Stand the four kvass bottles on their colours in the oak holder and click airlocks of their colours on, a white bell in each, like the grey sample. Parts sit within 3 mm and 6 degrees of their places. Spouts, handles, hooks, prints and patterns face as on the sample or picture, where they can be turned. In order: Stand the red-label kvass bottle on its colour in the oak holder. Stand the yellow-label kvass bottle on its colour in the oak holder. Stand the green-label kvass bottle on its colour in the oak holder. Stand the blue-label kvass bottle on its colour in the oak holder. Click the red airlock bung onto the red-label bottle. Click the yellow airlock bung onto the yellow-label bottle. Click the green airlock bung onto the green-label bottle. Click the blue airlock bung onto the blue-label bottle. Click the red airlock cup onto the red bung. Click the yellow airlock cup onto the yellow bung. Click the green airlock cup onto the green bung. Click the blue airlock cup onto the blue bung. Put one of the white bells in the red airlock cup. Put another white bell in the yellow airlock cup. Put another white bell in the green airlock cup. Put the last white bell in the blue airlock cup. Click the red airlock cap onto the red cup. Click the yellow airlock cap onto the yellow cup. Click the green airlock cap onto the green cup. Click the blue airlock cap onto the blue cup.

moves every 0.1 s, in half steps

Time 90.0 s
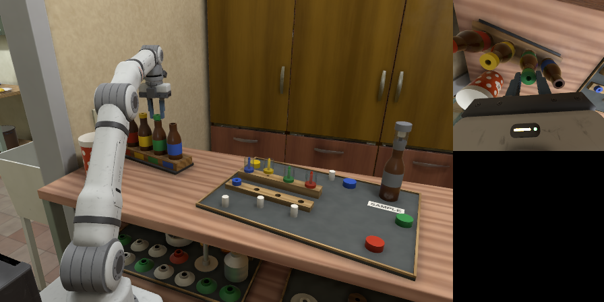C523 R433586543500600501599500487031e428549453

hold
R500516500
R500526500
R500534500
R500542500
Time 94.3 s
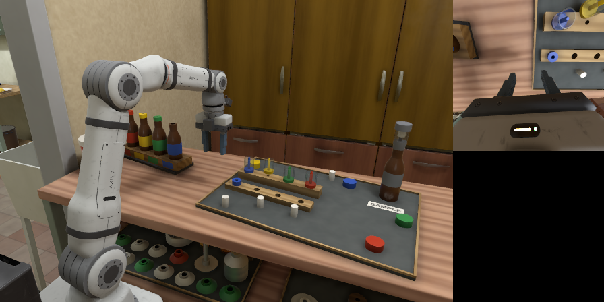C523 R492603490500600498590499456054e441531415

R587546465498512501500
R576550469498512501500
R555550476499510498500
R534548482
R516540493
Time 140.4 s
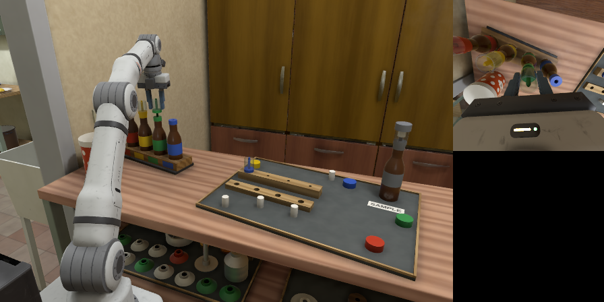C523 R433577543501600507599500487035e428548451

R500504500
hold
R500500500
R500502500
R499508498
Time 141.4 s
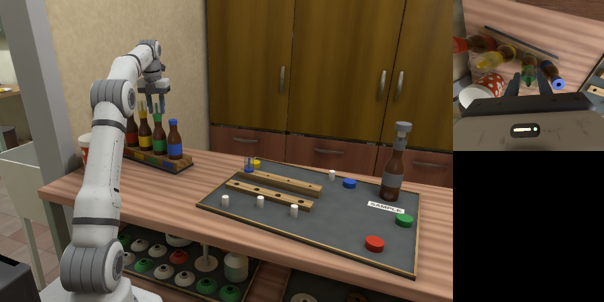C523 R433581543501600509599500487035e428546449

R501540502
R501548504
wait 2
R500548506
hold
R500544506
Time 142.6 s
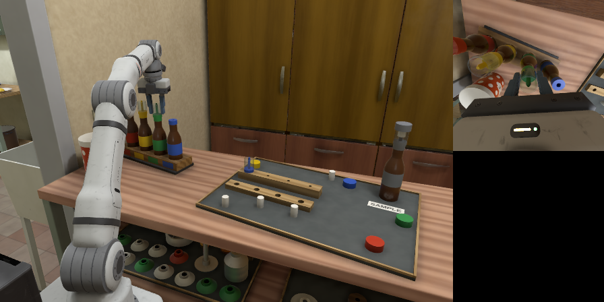C523 R433581543501600508599500487035e428547450

hold
hold
R499496498500500500519
hold
hold
hold
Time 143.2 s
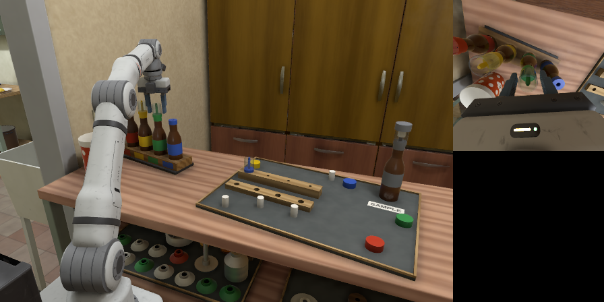C523 R433581543501600508599500487052e428547450

hold
hold
hold
hold
R500480500
R500458500
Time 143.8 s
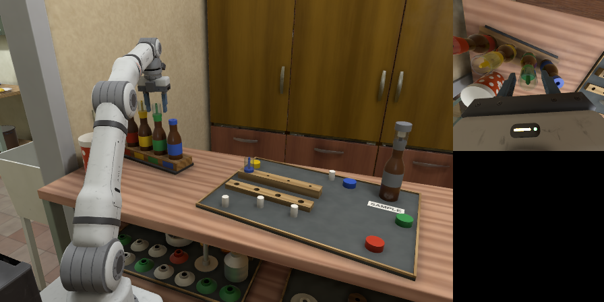C523 R433578543501600507599500487054e428547450

R502434499
R510426497
R539438483500504500500
R572462470498510501500
R593492457496512501500
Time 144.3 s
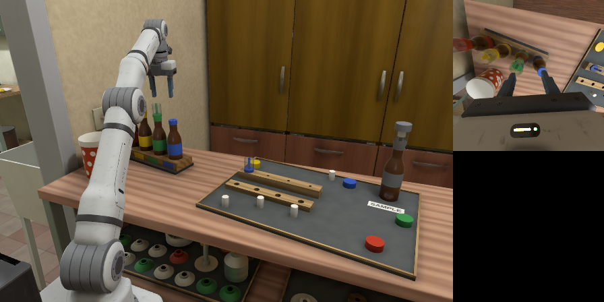C523 R440565540501600507599500484054e432552456

R597518456496512499500
R593536457497512499500
R593538457497512499500
R595540456498514501500
R596540458498514501500
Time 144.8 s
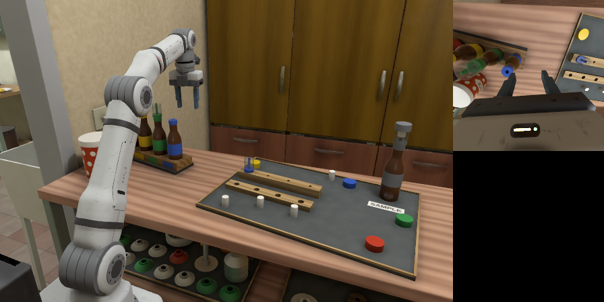C523 R465572529501600504596500473054e440543442

R594540459498512501500
R593540457497512499500
R593542457497512499500
R594542459496512499500
R594540459496512501500
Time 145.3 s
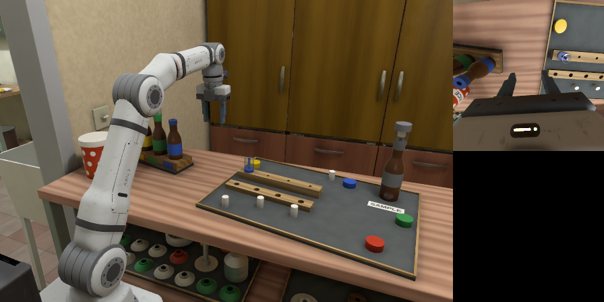C523 R489583518501600502593500463054e448541436

R594542459498512501500
R593542457498512501500
R589544458498512501500
R581550463498512501500
R570554469497512499500
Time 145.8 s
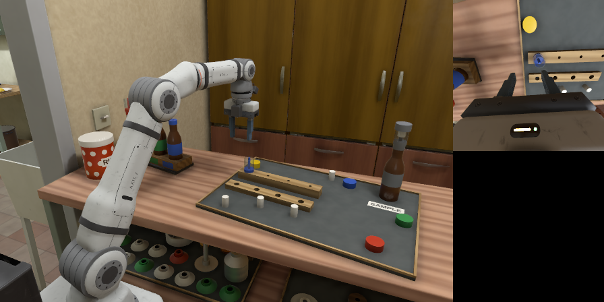C523 R514596507500600500588500452054e458543434

R551554475497508499500
R533550485
R515540493
R503526497
R499512498
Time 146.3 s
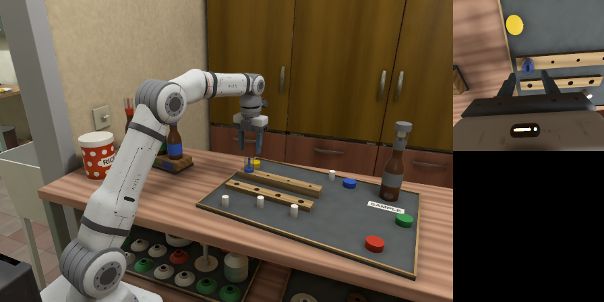C523 R520606504500600499587499450054e461544433

R499504498
hold
hold
R498514501
R496528501
R498544501
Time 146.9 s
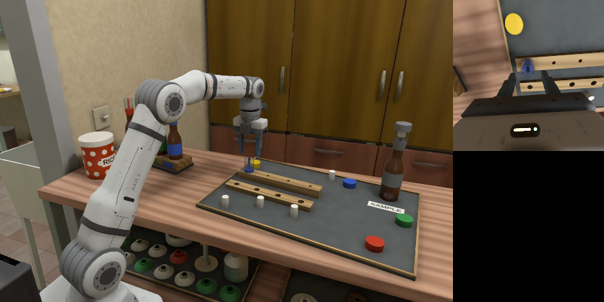C523 R520610504500600499587499450054e461544433

R497552499
R499550498
R499540498
R500528500
R500518500
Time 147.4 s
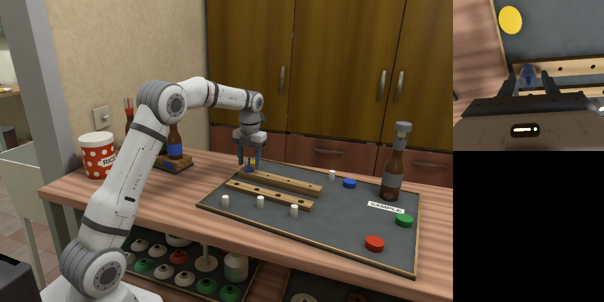C523 R519621504500600499587499450054e462545434

R500508500
hold
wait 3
R500500500500500500460
R500500500500500500460
R500500500500500500460
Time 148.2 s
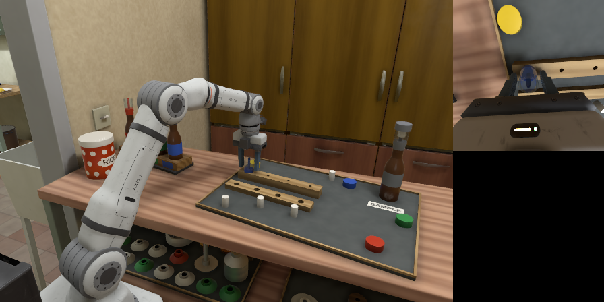C523 R519622504500600499587499450049e462545435

R499500498500500500460
R499500498500500500460
hold
hold
hold
R500478500
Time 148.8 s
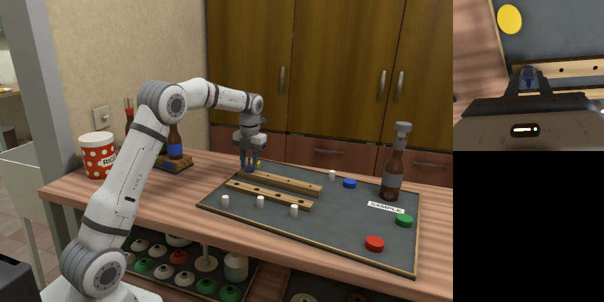C523 R519622504500600499587499450035e462545434

R500456500
R496430501
R489416506
R473404513
R454402519500498500500
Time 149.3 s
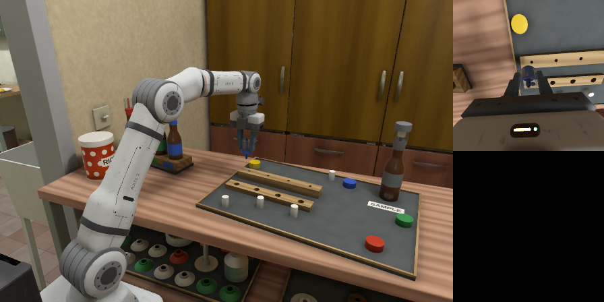C523 R516602506500600499587499450035e460544433

R434412524500496500500
R419424531
R409440536499496503500
R403448538
R401452539500496500500
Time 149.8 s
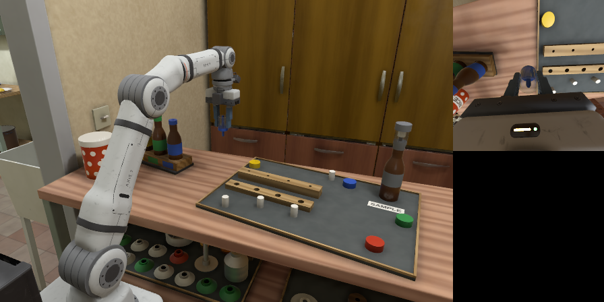C523 R494585514500600498588499453035e451541435

R399452537
R399454537501496502500
R401456539501496502500
R402456541
R401458539500498500500
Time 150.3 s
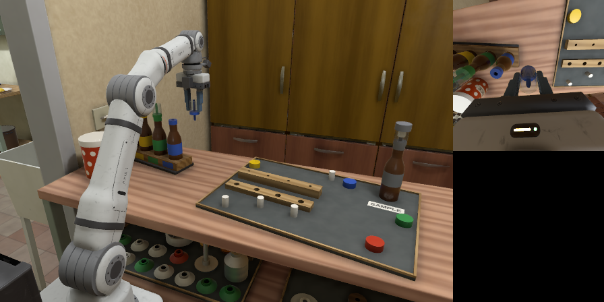C523 R471574523500600499589499455035e442542440

R402466536500496500500
R410478534
R429498527501498502500
R449518519
R473526509
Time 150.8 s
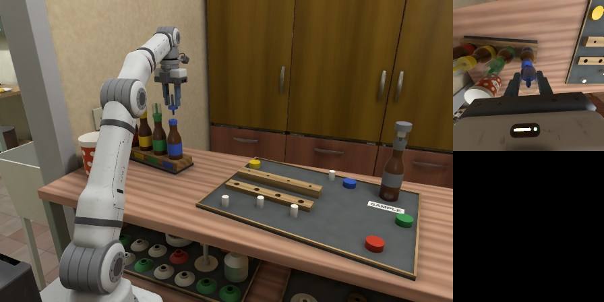C523 R450571531500600499590499457035e435545447

R490522501
R500514500
hold
hold
hold
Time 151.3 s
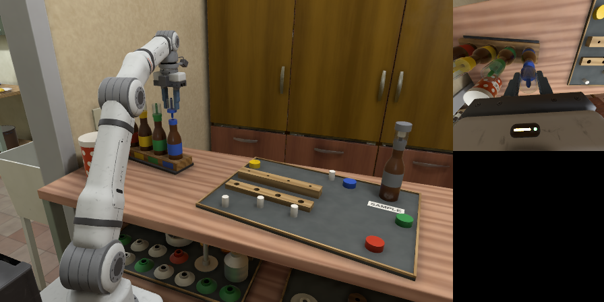C523 R449574532500600499590500457035e435544445

R499504498
R499510496
R499516496
R501520497
R502526499
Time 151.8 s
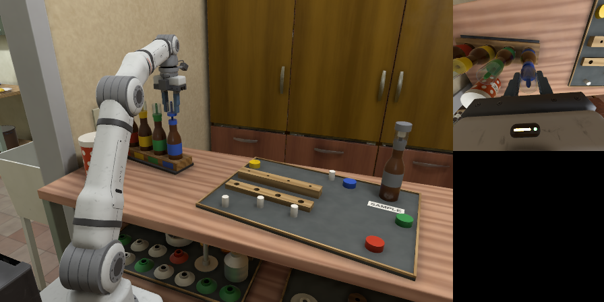C523 R449577531500600499590500457035e434543444

R500532500
R500534500
R500534500
R500536500
R501544502
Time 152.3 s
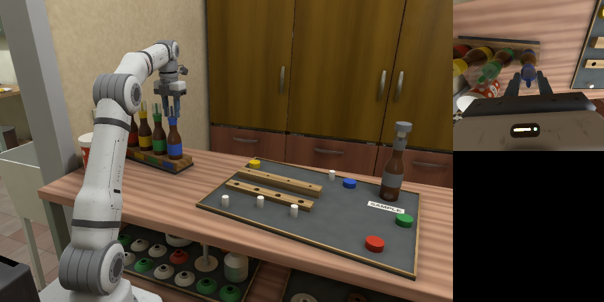C523 R449581531501600501590500457035e434541442

R501546502
hold
R499544504
hold
R499542504
R499526504
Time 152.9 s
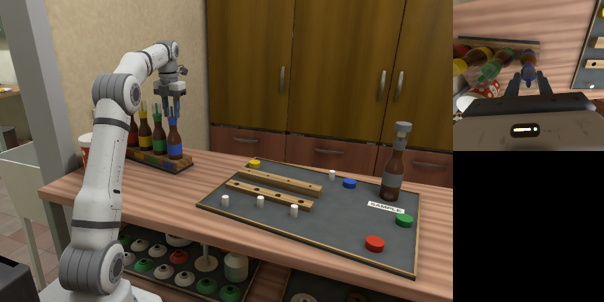C523 R449581530501600502590500457035e434541441

R499510504
R499502504
R501496502
hold
hold
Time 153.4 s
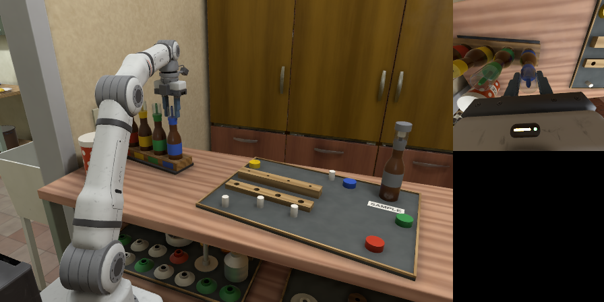C523 R449581531500600499590500457035e434543443

R499496498
hold
hold
hold
R499498498500500500519
hold
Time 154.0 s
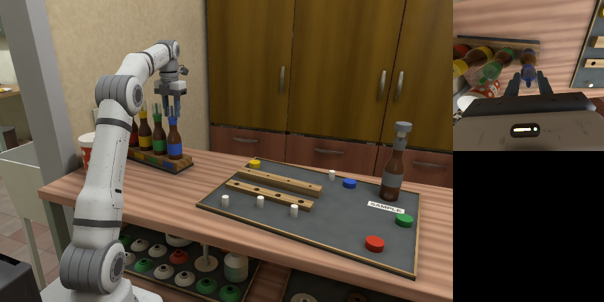C523 R449581531500600499590500457040e434542443

hold
R500500500
hold
hold
hold
R500480500500500500494
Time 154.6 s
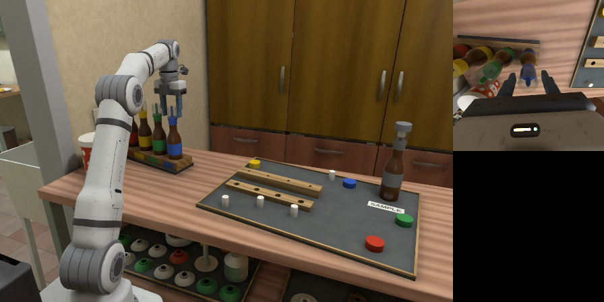C523 R449581531500600499590500457054e434542443

R500458500
R502434499
R506426492
R525442467505500496500
R543474438511502494500
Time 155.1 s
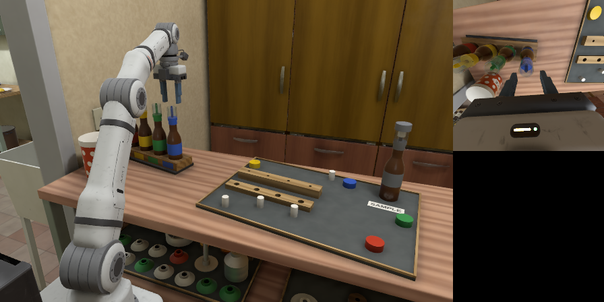C523 R450568530500600500590500457048e435544444

R553504417516502493500
R554530415516502493500
R554548421516502491500
R555554423514504491500
R554552419515504493500
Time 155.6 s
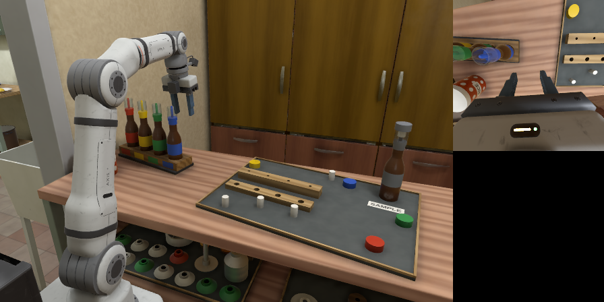C523 R465575508508599514589499455048e433529413

R554552419515502493500
R554552421516502491500
R554552421516502491500
R552550422514502491500
R554550421514504491500
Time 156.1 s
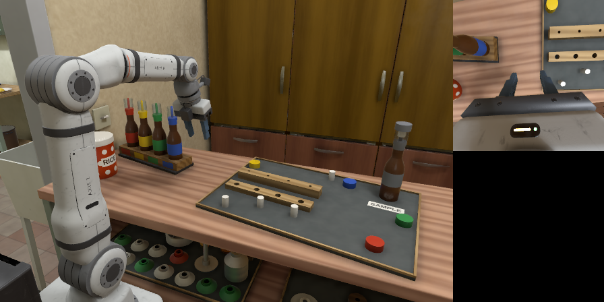C523 R479588488515595528589500453048e426526391

R555552423514504491500
R554552421514502491500
R552552422514502491500
R551556424514504491500
R547558432514504491500
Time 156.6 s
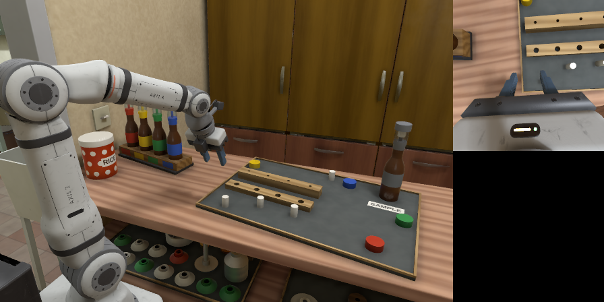C523 R492602468522589540587500451048e417527381

R542560442514502491500
R530558457508502493500
R518554471
R506542487
R503528497
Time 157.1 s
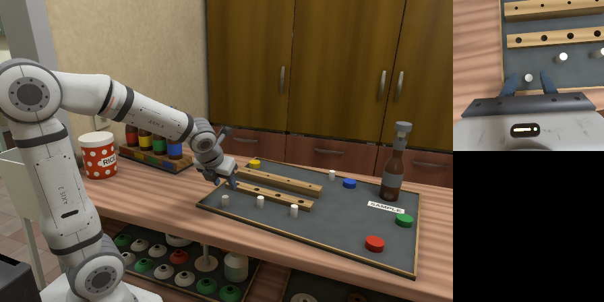C523 R499616458527585545587499450048e416527382

R500514500
hold
hold
hold
R498518501
